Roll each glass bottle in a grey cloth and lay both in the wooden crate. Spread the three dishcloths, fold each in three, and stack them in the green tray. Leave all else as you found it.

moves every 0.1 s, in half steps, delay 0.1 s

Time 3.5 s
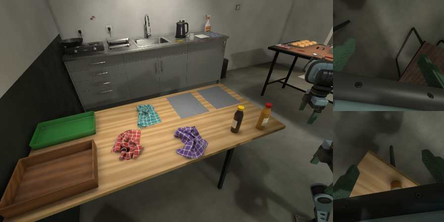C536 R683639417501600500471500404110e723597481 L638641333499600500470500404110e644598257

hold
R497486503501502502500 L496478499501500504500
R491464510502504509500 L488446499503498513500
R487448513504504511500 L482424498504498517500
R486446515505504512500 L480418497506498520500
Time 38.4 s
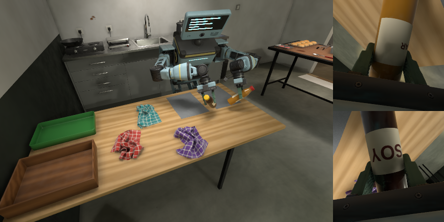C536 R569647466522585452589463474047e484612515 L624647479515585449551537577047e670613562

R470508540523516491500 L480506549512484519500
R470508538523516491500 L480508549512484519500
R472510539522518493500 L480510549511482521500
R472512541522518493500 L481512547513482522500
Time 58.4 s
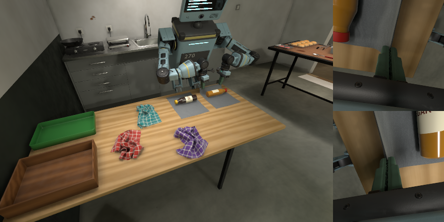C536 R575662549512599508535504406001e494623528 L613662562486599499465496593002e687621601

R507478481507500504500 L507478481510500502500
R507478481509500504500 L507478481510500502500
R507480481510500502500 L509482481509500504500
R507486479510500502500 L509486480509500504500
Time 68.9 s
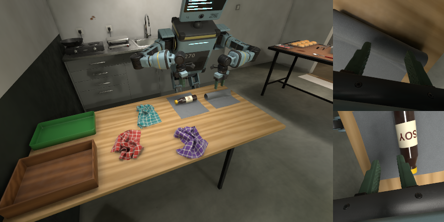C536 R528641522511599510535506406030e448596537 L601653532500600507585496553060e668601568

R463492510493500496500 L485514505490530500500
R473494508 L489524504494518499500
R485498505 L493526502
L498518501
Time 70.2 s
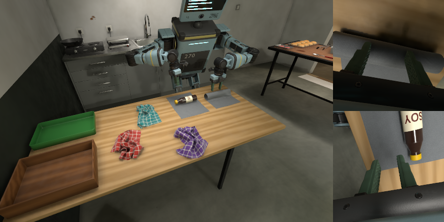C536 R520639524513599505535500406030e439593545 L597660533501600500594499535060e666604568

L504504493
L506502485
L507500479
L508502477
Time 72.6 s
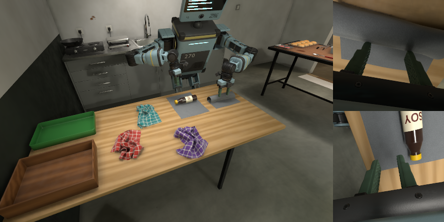C536 R520639524513599505535500406030e439593545 L605659511500600500594500535060e662602564

L489488528
L486496540
L483500543
L488510534
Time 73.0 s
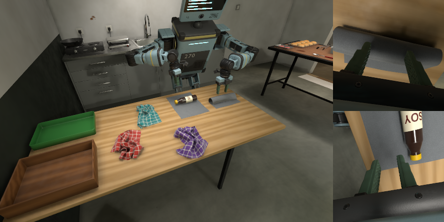C536 R520639524513599505535500406030e439593545 L603657518500600500594500535060e664601565

L493518519
L496514509
hold
hold
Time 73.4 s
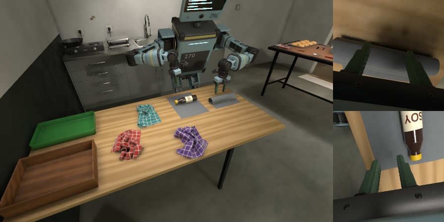C536 R520639524513599505535500406030e439593545 L601659522500600500594500535060e665603566

hold
L500502500
L500504500
L500506500
hold
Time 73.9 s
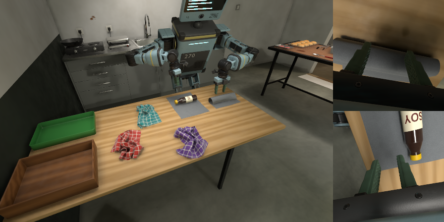C536 R520639524513599505535500406030e439593545 L601660522500600500594500535060e665603566

L501504494
L506504485
L509504480
L509502478
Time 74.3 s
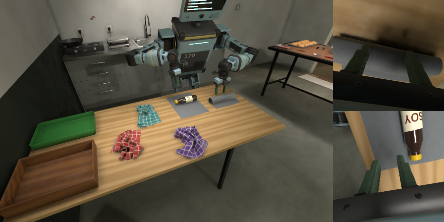C536 R520639524513599505535500406030e439593545 L602661520500600500594500535060e664603566

L508502477
L508504477
L510506476
L510508476
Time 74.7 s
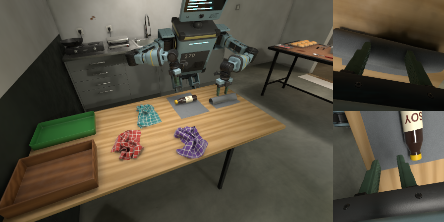C536 R519639524513599505535500406030e439593545 L604660515500600500594500535060e663603565

L509508478
L509510478
L509508478
L509508480
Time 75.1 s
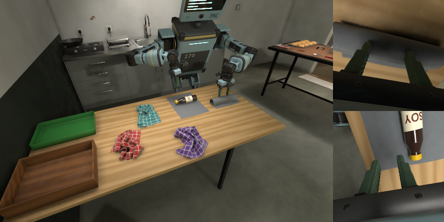C536 R520639524513599505535500406030e439593545 L606660510500600500594500535060e661602564

L509506478
L509506478500500500500
L509506478
L509508478
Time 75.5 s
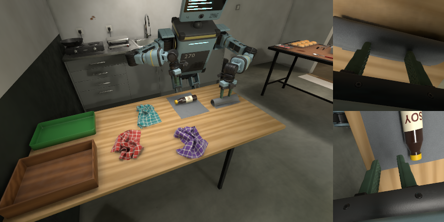C536 R519639524513599505535500406030e439593545 L608660505500600500594500535060e659601563

L506508483
hold
hold
R500500500
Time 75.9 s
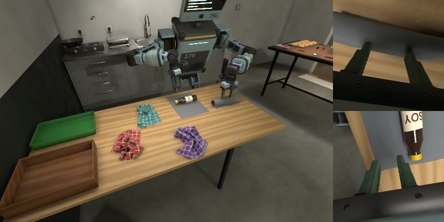C536 R520639524513599505535500406030e439593545 L609660502500600500594500535060e657601562

hold
L503508497
L504508491
L506508485
L508508483
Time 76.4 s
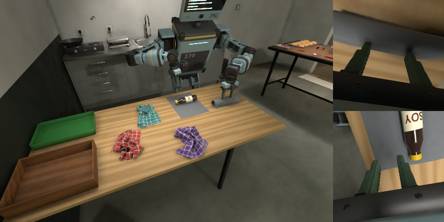C536 R519639524513599505535500406030e439593545 L609660501500600500594500535060e657601562

L508508483
L506508483
L506508485
L506508485
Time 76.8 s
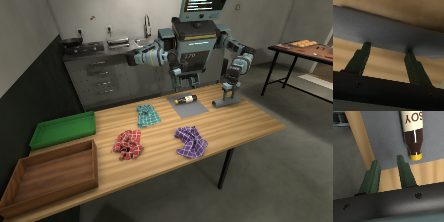C536 R519639524513599505535500406030e439593545 L611660497500600500594500535060e655600560

L506508485
L506508485
L505504489
L501502494
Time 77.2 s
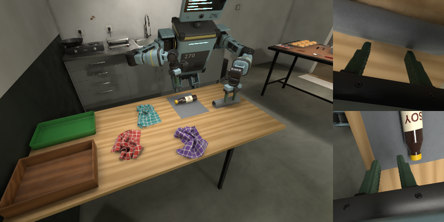C536 R520639524513599505535500406030e439593545 L612662494500600500594500535060e652601560

hold
L500500500
hold
hold
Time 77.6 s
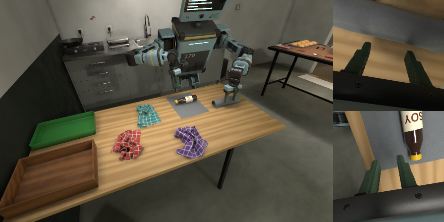C536 R520639524513599505535500406030e439593545 L612662493500600500594500535060e652601559

hold
hold
hold
L499484506
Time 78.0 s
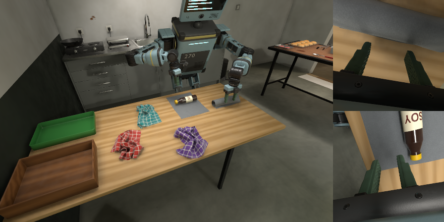C536 R520639524513599505535500406030e439593545 L612662493500600500594500535060e652601559

L495468513
L493472519500498500500
L490488524
L492494527
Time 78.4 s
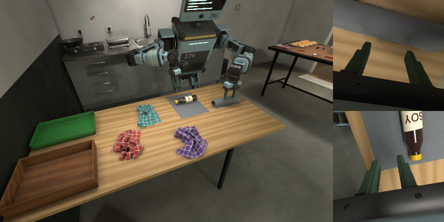C536 R519639524513599505535500406030e439593545 L611657496500600500594500535060e654599560

L489496528
L488506534
L487516538
L490514524
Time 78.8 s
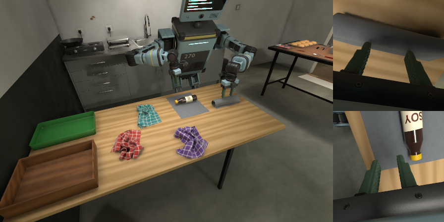C536 R519639524513599505535500406030e439593545 L608657503500600500593500536060e658599562

hold
L500500500
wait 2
L500502500
L500504500
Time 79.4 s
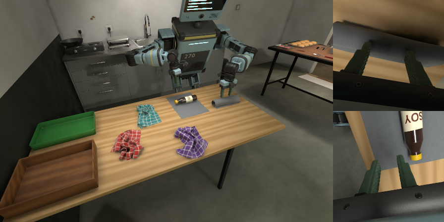C536 R519639524513599505535500406030e439593545 L608658505500600500593500535060e659600563

L500504500
L500504498
L502504492
L505504487
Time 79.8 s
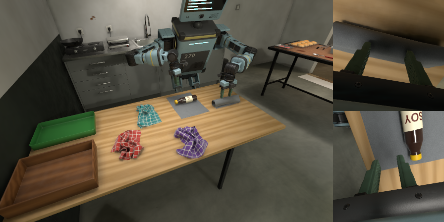C536 R520639524513599505535500406030e439593545 L608659505500600500593500535060e659601563

L506504483
L507504481
L507506481
L506504483
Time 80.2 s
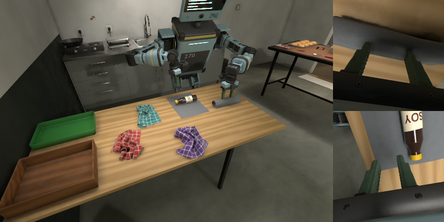C536 R519639524513599505535500406030e439593545 L609660501500600500593500536060e658601562

L506504483
L506504483
L506504483
L506504485
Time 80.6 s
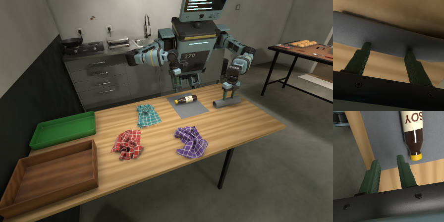C536 R519639524513599505535500406030e439593545 L610660497500600500593500536060e655600561

L504504491
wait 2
L500504500
hold
L500502500
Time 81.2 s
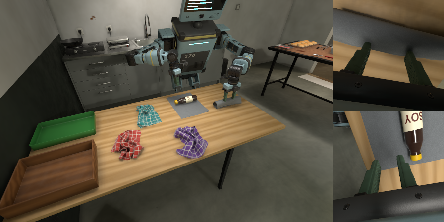C536 R519639524513599505535500406030e439593545 L611660496500600500593500536060e654600560

L500498500
L500492502
L499484504
L501480506500498500500
L499476512500490500500
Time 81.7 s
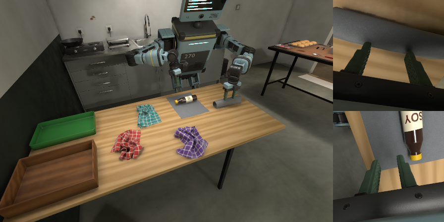C536 R520639524513599505535500406030e439593545 L611658496500600500593500535060e654599560

L498474516500482500500
R503502503 L496474524502478500500
R509504504 L495478530501478502470
R519506509 L494486535501472502500
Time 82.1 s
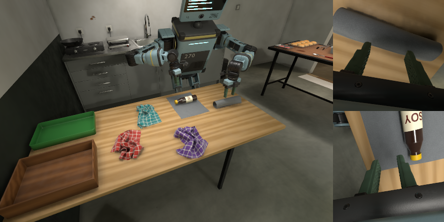C536 R520639524513599505535500406030e439593545 L611653499500600500589500546060e658597561

R526508512500502500500 L492492541501468502500
R533512518 L491498547503466503500
R535514519500502500500 L490502551503466505500
R537512519500502500500 L488504551503464505500
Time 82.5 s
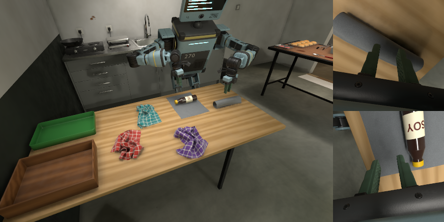C536 R525641527513599505534500406030e443595542 L609650508498600501576501565030e663598564

R537512519500504500500 L490502549501464502500
R537514517 L490502549501466502500
R537514519500502500500 L488504549503466505500
R537512519 L488504549503466505500
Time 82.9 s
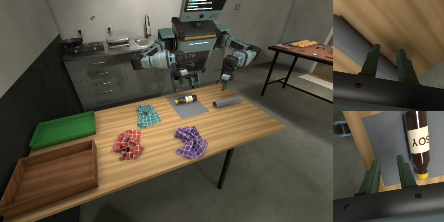C536 R533644531513599505532500405030e449599537 L607651519495600500557503582030e669600569

R537512519500502500500 L488504551503466503500
R535512517 L488502549503464503500
R535514519500502500500 L490502549503464503500
R537514519500504500500e535508482 L490504549501466504500
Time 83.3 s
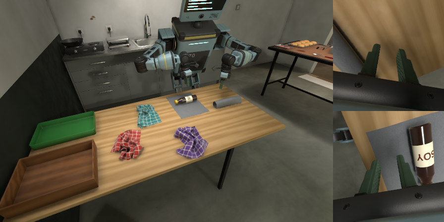C536 R540646535513599505531500405030e457602532 L604652530492600500534502594030e673603572

R537514519 L488504549501466504500
R537512517 L488502549503466503500
R535512517500502500500 L488502549503466503500
R535512519 L490504549501464502500
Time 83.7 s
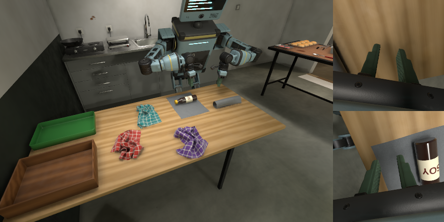C536 R548649539513599504529500404030e465604529 L602652540489599499508502600030e676606576

R537514519500502500500 L490504549501464504500
R537514519500502500500 L490502549503466505500
R533512516500502500500 L489502545503470503500
R518506510500502500500 L494502525502482500500
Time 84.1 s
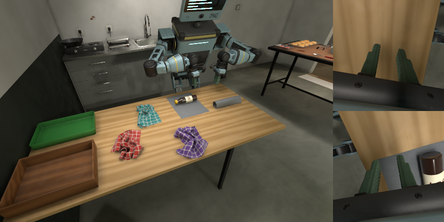C536 R556652543513599504528500404030e474608526 L600653551487599497482501598030e679609580

R505502503 L498500508
hold
hold
hold
B500497501
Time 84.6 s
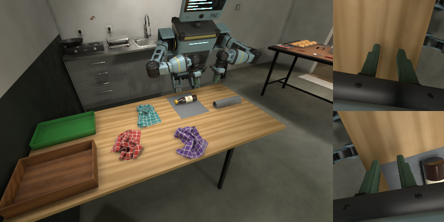C536 R559653544513599504527500404030e477609526 L599653554487599497474500597030e679610581

B500493501
B500488502
B500483503
B500479505
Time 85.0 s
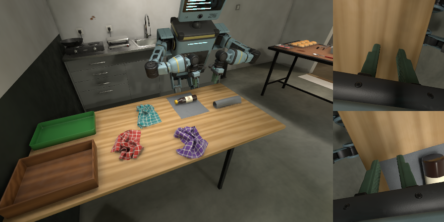C536 R556653543513599504527500404030e474609525 L596653553486599497474500597030e676610581

B500475505
B500472506
B500469507
B500466507
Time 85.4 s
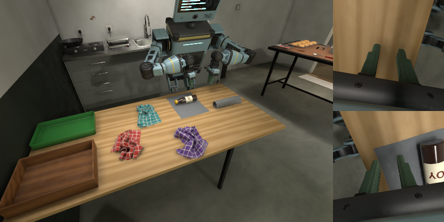C536 R546653540513599504529500404030e466609521 L586653551487599496472500596030e667610580

B500464507
B500463507
B500463508
B500462508
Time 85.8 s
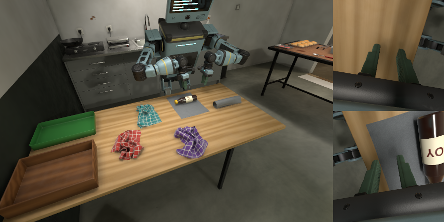C536 R533653536513599504531500405030e454609515 L573653547487599496470500595030e653610578

B500463508
B500464507
B500466507
B499468507
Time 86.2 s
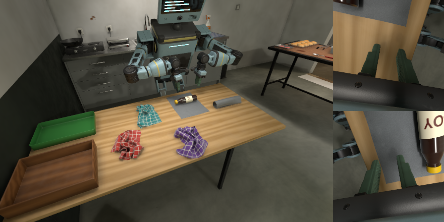C536 R520653531513599505533500406030e441609508 L559653544487599496468500595030e639610576

B499471506
B500475505
B500479504
B500483504
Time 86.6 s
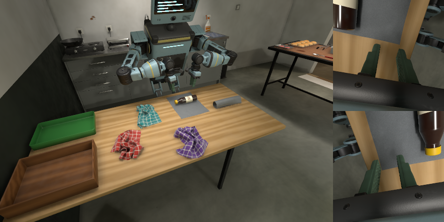C536 R510653528513599505535500406030e431609503 L549653541487599496466500594030e628610574

B500487503
B500492502
hold
hold
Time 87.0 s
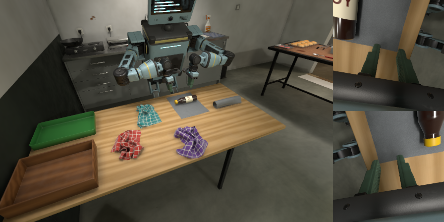C536 R506653526513599505535500406030e426609500 L545653539487599495466500594030e623610573

hold
hold
hold
R497522503 L497522503
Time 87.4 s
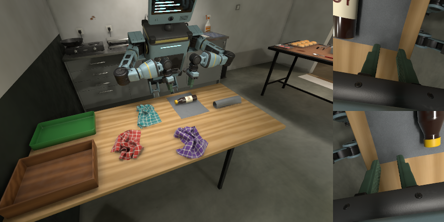C536 R506653526513599505535500406030e427609500 L546653539487599495466500594030e623610573

R496546507 L496546507
R494556509 L494556509
R494554509 L492554508
R494554509500502500500 L494554509
